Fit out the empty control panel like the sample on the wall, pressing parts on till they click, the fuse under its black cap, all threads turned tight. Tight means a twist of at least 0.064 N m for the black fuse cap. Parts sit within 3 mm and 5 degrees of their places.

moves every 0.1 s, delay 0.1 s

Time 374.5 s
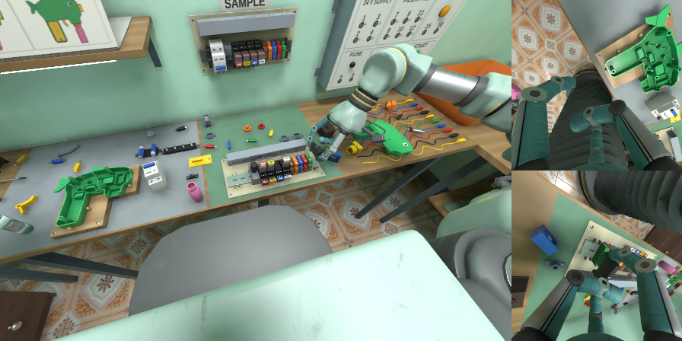C555 R551606342462591483411459480045t500527606i529514650m470514650e627554306 L386586280500600500474500596060t500472606i538478647m463478646e359540216 E485555

R500520499
R500517500
R500510500
hold
hold
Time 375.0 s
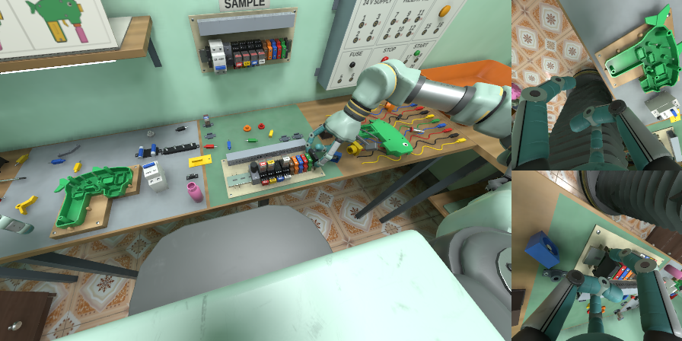C555 R550613342462591483411459480045t500527606i529514650m470514650e627556306 L386586280500600500474500596060t500472606i538478647m463478646e358540216 E485555

hold
hold
hold
hold
hold
hold
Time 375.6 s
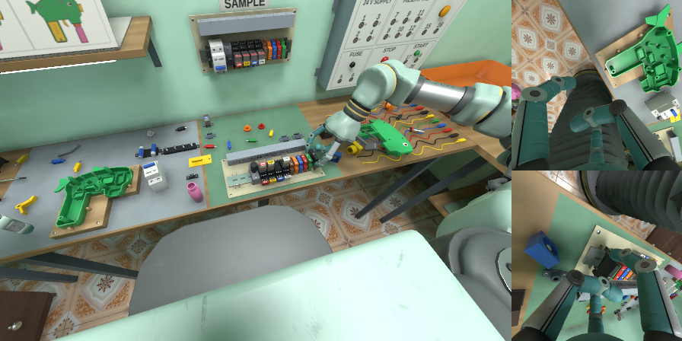C555 R550613342462591483411459480045t500527606i529514650m470514650e627556306 L386586280500600500474500596060t500472606i538478647m463478646e359540216 E485555

hold
R500499500500501501500
R499499501
R499499501500501502500
R499499500500500501500
R500502499
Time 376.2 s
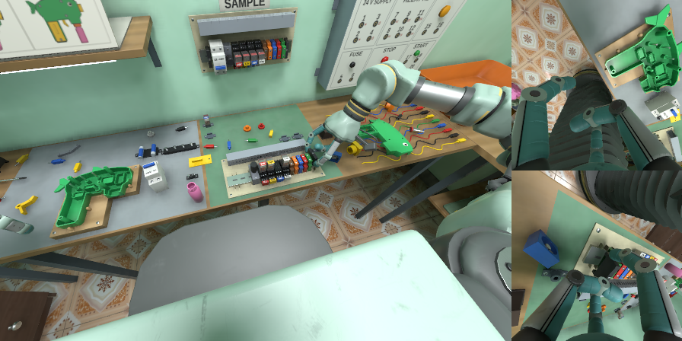C555 R550613342460590483412458481045t500527606i529514650m470514650e627556306 L386586280500600500474500596060t500472606i538478647m463478646e359540216 E485555

R500504499
R500506499
R500505499
R500504499
R500503499
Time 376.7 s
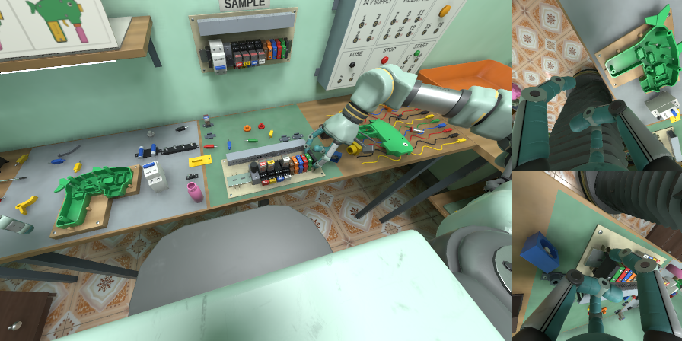C555 R550615342460590483412458481045t500527606i529514650m470514650e627557306 L386586280500600500474500596060t500472606i538478647m463478646e359540216 E485555

R501502498
R501501497
R501501497503500501500
R501501497507500502500
R501501497508500502500
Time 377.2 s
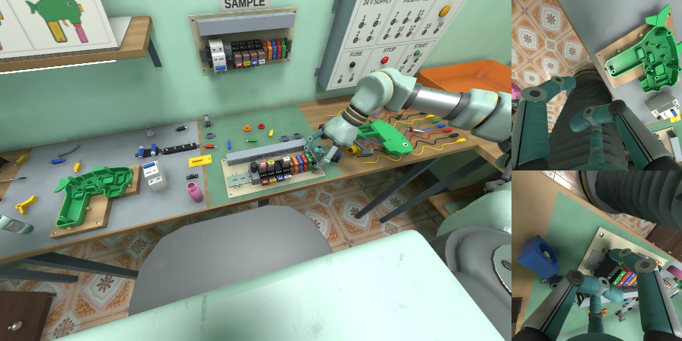C555 R550617342460590486412457479045t500527606i529514650m470514650e628557305 L386586280500600500474500596060t500472606i538478647m463478646e359540216 E485555

R501501498507500502500
R500500499505500501500
hold
hold
hold
